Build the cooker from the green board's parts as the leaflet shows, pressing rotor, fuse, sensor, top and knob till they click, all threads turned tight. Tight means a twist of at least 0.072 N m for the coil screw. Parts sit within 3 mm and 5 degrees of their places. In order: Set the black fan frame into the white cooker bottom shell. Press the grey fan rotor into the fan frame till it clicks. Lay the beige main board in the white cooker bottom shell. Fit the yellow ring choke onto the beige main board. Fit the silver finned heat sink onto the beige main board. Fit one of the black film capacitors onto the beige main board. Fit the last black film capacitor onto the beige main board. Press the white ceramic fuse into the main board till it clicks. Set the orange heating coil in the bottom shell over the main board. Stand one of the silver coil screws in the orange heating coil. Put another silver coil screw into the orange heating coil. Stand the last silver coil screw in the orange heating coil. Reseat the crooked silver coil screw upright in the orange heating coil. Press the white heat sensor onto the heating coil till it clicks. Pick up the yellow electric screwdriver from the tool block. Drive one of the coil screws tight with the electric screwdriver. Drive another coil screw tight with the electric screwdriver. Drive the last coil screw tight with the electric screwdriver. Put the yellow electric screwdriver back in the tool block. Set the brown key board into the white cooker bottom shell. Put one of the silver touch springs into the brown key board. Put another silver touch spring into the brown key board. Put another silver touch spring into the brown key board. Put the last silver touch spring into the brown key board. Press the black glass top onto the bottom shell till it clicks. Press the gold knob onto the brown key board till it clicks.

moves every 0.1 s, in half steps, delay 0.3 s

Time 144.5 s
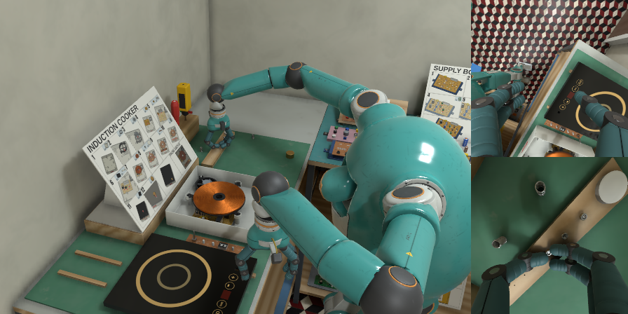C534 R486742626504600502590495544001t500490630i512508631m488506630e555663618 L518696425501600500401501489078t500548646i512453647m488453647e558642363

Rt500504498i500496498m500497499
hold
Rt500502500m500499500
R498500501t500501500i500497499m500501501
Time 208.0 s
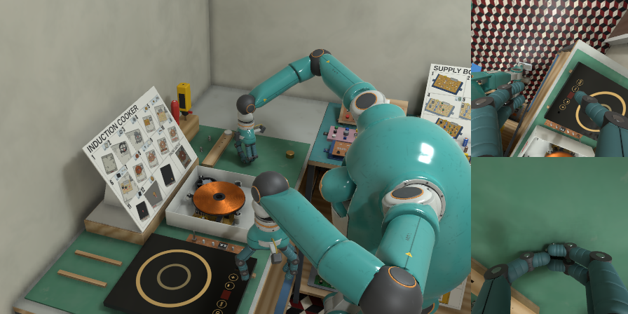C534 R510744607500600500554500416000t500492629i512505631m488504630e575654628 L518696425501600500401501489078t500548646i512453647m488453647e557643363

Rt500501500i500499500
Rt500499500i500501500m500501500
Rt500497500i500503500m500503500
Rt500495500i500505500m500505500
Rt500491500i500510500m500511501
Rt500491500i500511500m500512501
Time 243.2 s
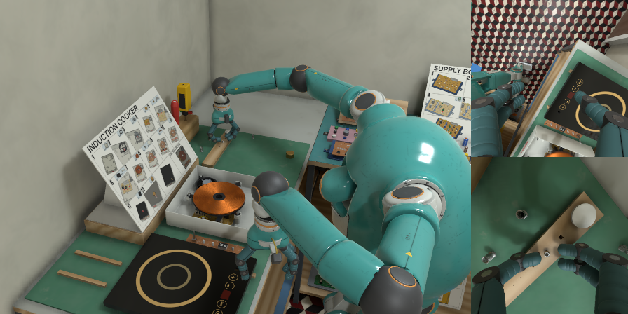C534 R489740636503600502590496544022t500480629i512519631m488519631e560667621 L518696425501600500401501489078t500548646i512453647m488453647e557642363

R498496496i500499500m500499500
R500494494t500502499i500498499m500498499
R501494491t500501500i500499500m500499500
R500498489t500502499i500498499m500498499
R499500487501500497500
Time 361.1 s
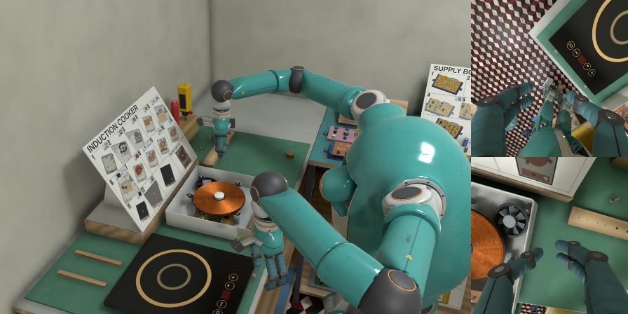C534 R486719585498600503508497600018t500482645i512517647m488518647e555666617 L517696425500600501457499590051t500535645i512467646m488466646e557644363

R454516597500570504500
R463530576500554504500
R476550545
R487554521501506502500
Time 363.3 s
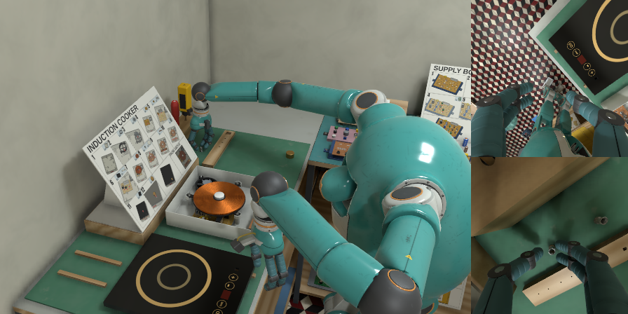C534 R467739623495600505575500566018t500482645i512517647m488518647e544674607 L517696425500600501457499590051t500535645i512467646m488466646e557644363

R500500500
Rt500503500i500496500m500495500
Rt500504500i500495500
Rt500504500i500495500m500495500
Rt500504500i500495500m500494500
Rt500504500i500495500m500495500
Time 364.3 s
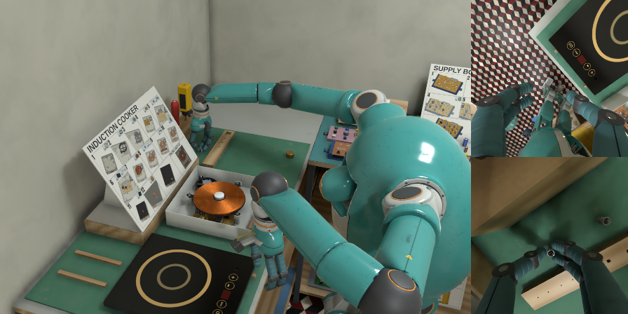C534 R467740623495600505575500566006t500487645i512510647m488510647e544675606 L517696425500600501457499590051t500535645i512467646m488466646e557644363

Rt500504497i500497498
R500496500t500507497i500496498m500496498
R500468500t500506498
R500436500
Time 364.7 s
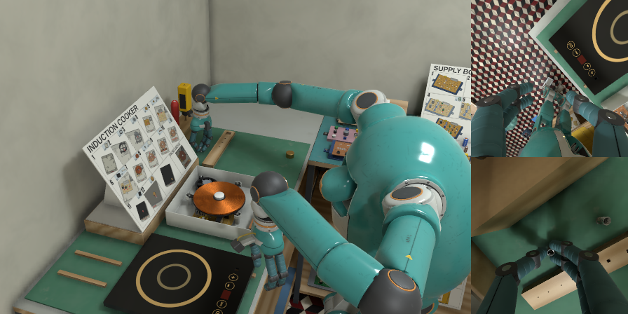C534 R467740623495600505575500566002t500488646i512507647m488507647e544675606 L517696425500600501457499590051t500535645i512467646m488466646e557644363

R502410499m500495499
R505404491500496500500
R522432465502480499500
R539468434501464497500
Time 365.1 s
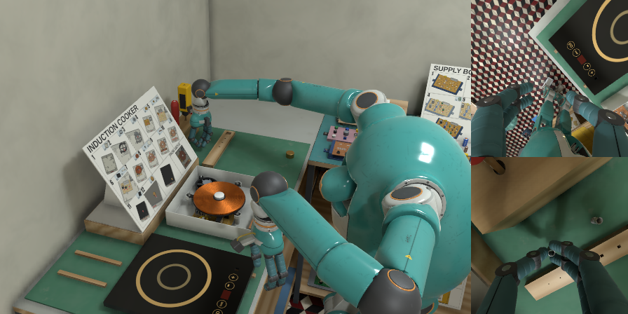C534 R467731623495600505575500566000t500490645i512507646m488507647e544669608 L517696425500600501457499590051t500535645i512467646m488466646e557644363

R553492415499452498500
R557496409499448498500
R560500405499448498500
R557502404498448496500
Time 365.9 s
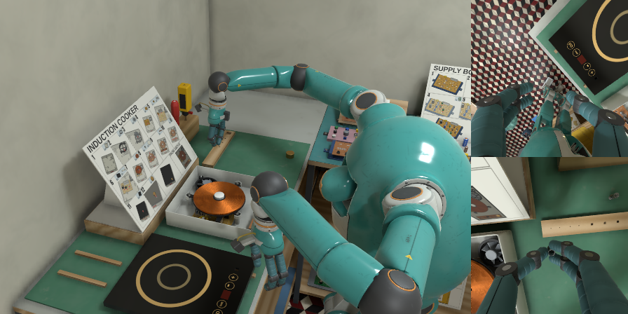C534 R484719596494600503532499595000t500490645i512507646m488506647e558665620 L517696425500600501457499590051t500535645i512467646m488466646e557644363

R556500405499448498500
R556500407498448496500
R556500405498448496500
R557500404499448498500
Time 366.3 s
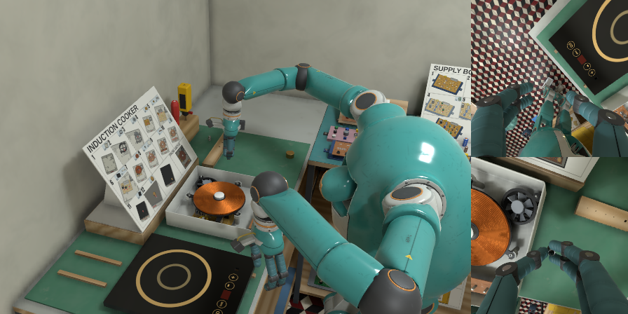C534 R496719575495600501492499600000t500490645i512507646m488506647e559665621 L517696425500600501457499590051t500535645i512467646m488466646e557644363

R556500407499448498500
R556500407501448497500
R556500407501448497500
R553500408499450498500
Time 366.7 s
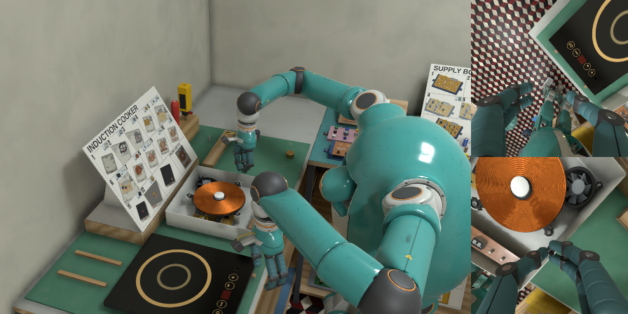C534 R509718555496600499455499589000t500490645i512507646m488506647e554667617 L517696425500600500457499590051t500535645i512467646m488466646e557644363

R543512428499458498500
R530528448499472498500
R515532474499486498500
R505528491500494500500
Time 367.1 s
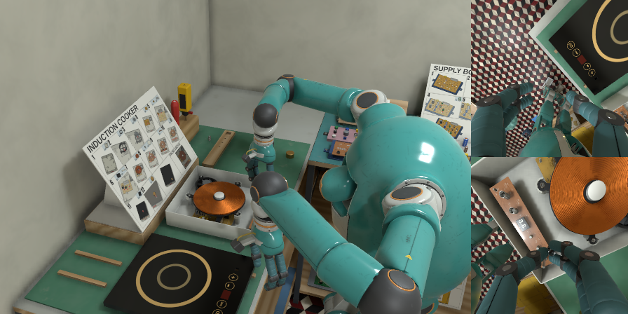C534 R522718533498600498422499562000t500490645i512507646m488506647e542672605 L517696425500600500457500590051t500535645i512467646m488466646e557644363

R500520500
hold
R500502500
R500502500
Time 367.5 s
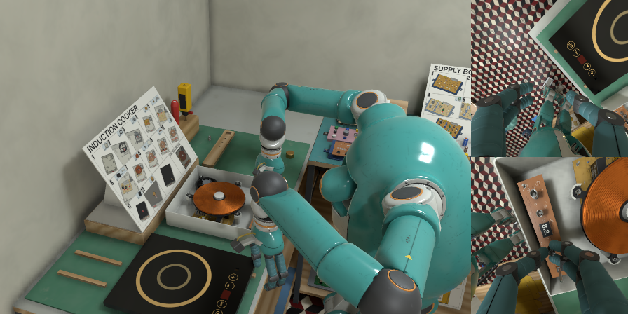C534 R525724528498600498416500554000t500490645i512507646m488506647e540675603 L517696425500600500457499590051t500535645i512467646m488466646e557644363

hold
hold
hold
hold
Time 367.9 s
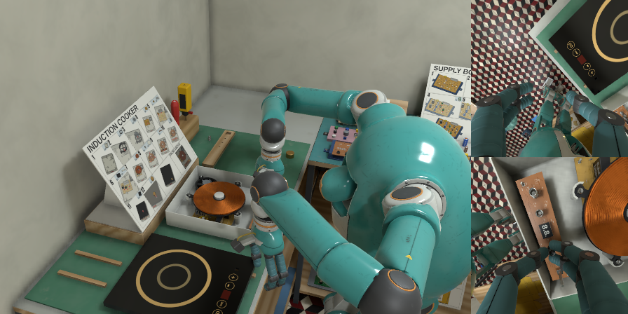C534 R525726528498600498416500554000t500490645i512507646m488506647e541676603 L517696425500600501457499590051t500535645i512467646m488466646e557644363

R497500503501500497500
hold
R499506503
R500510500
R500512500
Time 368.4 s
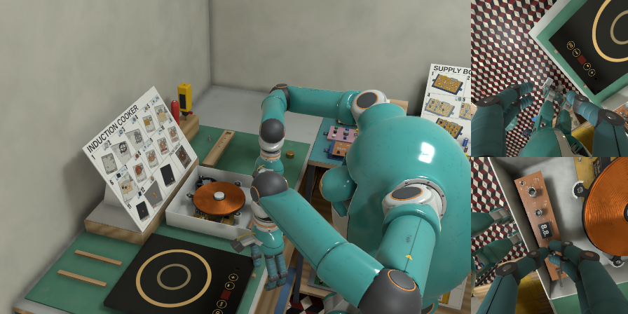C534 R525726529499600499416500554000t500490645i512507646m488506647e541676603 L517696425500600501457499590051t500535645i512467646m488466646e557644363

R500510500t500503499i500496499m500498499
R500510500
R500512500
R500512500
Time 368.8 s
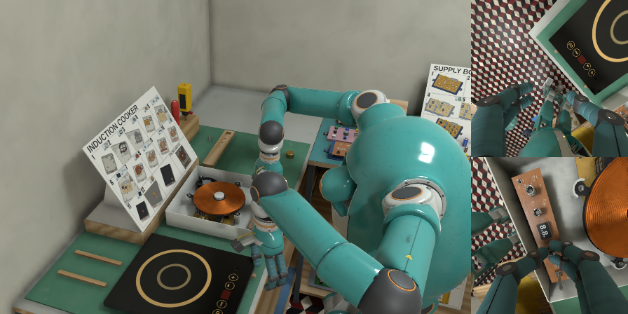C534 R525728529499600499416500554000t500490645i512507647m488506647e541677603 L517696425500600501457499590051t500535645i512467646m488466646e557644363

R500510500
R500500500
Rm500498499
hold
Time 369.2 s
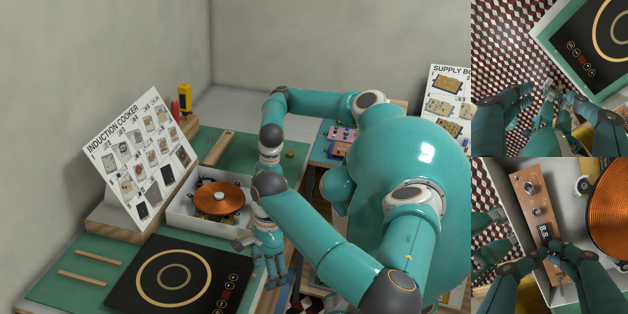C534 R525730529499600499416500554000t500490645i512507647m488505647e541678603 L517696425500600501457499590051t500535645i512467646m488466646e557644363

hold
hold
hold
hold
hold
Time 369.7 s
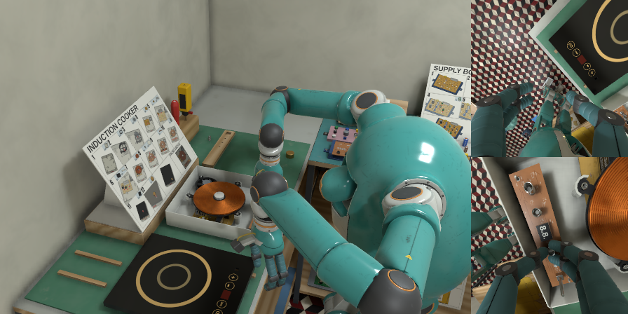C534 R525730529499600499416500554000t500490646i512507647m488505647e541678603 L517696425500600501457499590051t500535645i512467646m488466646e557644363

R498500501i500497499
Rt500501499i500500499m500502499
Rt500496500i500506500m500508500
Rt500493500i500510500m500511500
Rt500493500i500510500m500511501
hold
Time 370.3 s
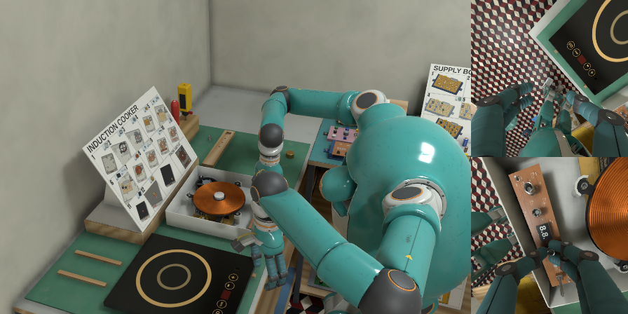C534 R525730529499600499416500554002t500489645i512508646m488507646e541678603 L517696425500600501457499590051t500535645i512467646m488466646e557644363

Ri500503500m500503500
hold
hold
R500496500
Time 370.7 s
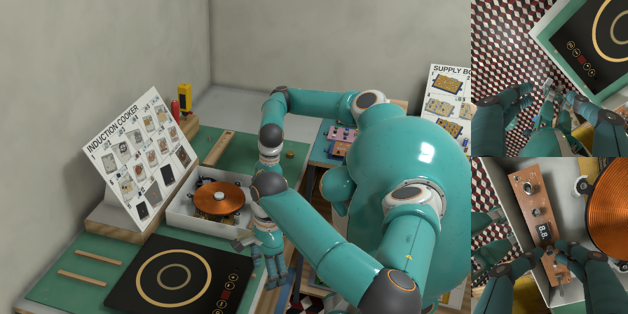C534 R525730529499600499416500554018t500482645i512517646m488517647e541678603 L517696425500600501457499590051t500535645i512467646m488466646e557644363

R500488500
R499464503
R495442513500504500500
R482448549500520500500
R467468586501536502500
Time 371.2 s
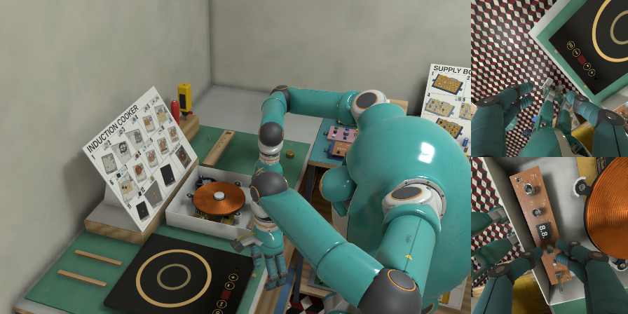C534 R524726529499600499416500554018t500482645i512517646m488517646e541676603 L517696425500600501457499590051t500535645i512467646m488466646e557644363

R458484607501544502500
R455490610502544504500
R455494610503544503500
R455494610503544503500
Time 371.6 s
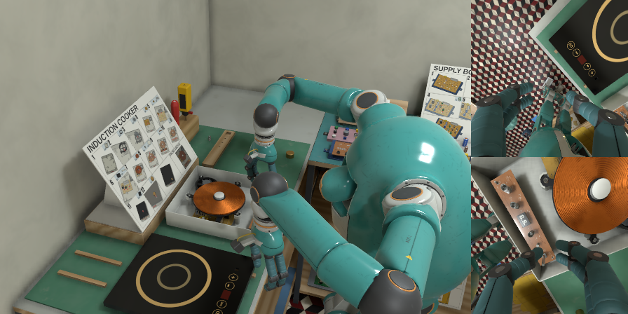C534 R519718541498600499427499568018t500482645i512517646m488517646e546671610 L517696425500600501457499590051t500535645i512467646m488466646e557644363

R455494610502544504500
R453494611500544504500
R453494611500544504500
R455494610500544506500
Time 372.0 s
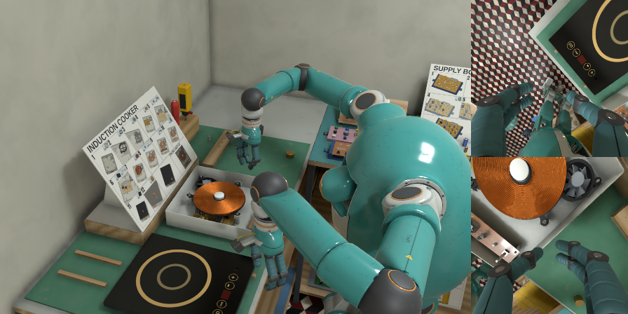C534 R509717565496600501454497589018t500482645i512517646m488517646e560665621 L517696425500600501457499590051t500535645i512467646m488466646e557644363

R455494610500544506500
R453492611500544506500
R453494611500544506500
R453494611500544506500
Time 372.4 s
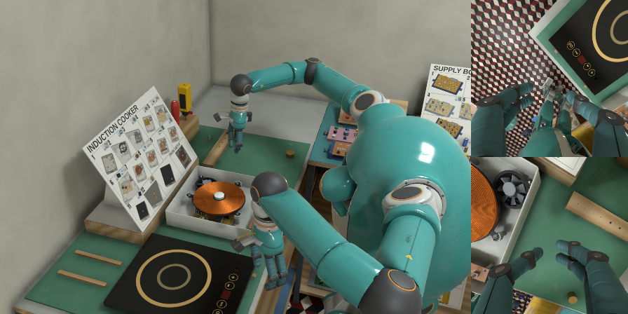C534 R499716589494600502485497599018t500482645i512517646m488517646e568662625 L517696425500600501457499590051t500535645i512467646m488466646e557644363

R453494611500544504500
R454494613500544506500
R454494613499544507500
R456500607499544507500
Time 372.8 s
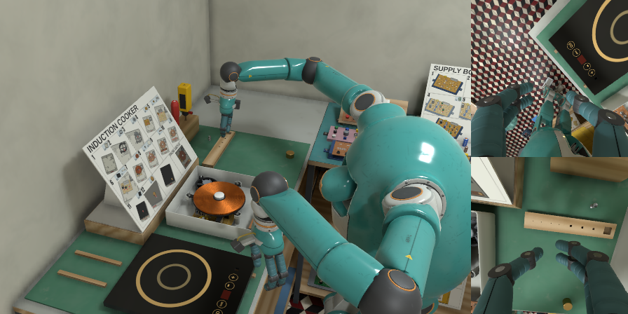C534 R489714613491600504518498598018t500482645i512517646m488517646e569661626 L517696425500600501457499590051t500535645i512467646m488466646e557644363

R463532583500534504500
R474566557502522504500
R486578530502512504500
R495568509
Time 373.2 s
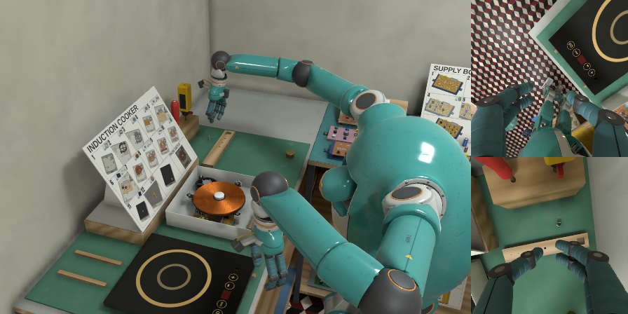C534 R479716638489599506551501586018t500482645i512517646m488517646e559664620 L517696425500600501457499590051t500535645i512467646m488466646e557644363

R497546499
R499524498
R500510500
R500506500
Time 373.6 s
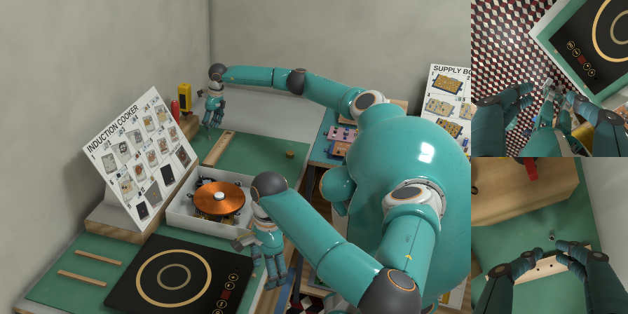C534 R477729642488599507555501583018t500482645i512517646m488517646e557669619 L517696425500600501457499590051t500535645i512467646m488466646e557644363

hold
hold
hold
hold
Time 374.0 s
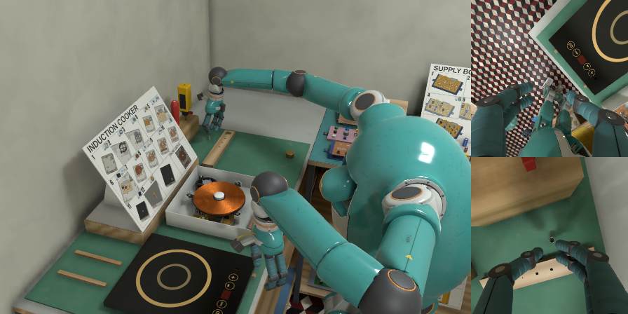C534 R477732642488599507555501583018t500482645i512517646m488517646e557671619 L517696425500600501457499590051t500535645i512467646m488466646e557644363

hold
R492516506501500497500
R483530511
R484532509
R492526508
R499524503
R501520502
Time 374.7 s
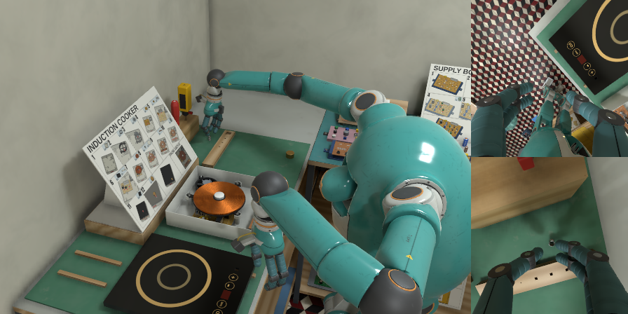C534 R476735643489599507555500584018t500482645i512517646m488517646e553672616 L517696425500600500457499590051t500535645i512467646m488466646e557644363

R500512500
hold
hold
hold
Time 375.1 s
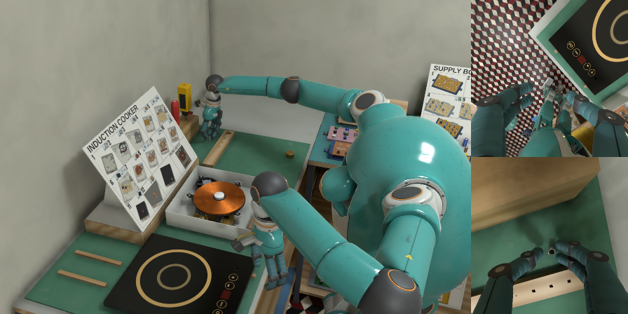C534 R475740644489599507555500584018t500482645i512517646m488517646e551674614 L517696425500600501457499590051t500535645i512467646m488466646e557644363

Rt500505500i500495500m500495500
hold
Rt500505500i500495500
Rt500505500i500495500m500495500
Rt500505500i500495500m500495500
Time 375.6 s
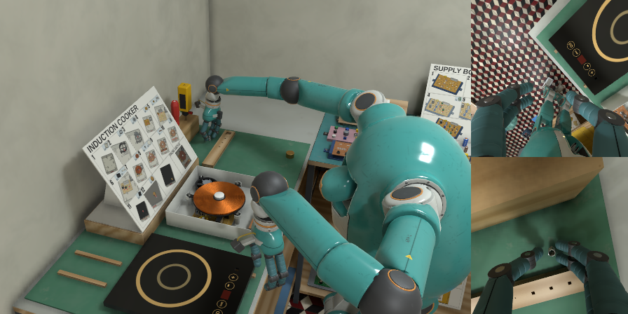C534 R475740644489599508555500584017t500482645i512517647m488517646e552675614 L517696425500600501457499590051t500535645i512467646m488466646e557644363

Rt500505500i500495500m500495500
Rt500505500i500495500m500495500
Rt500500499i500499500m500495500
Rt500503498i500498499m500498499
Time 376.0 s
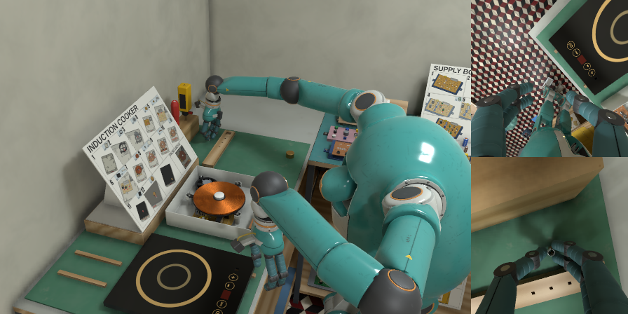C534 R475740644489599508555500584005t500489646i512511647m488511647e552675614 L517696425500600501457499590051t500535645i512467646m488466646e557644363

Rt500505497i500497498m500497498
R500484500m500498498
R499454498t500506498i500496498
R498422496m500497499
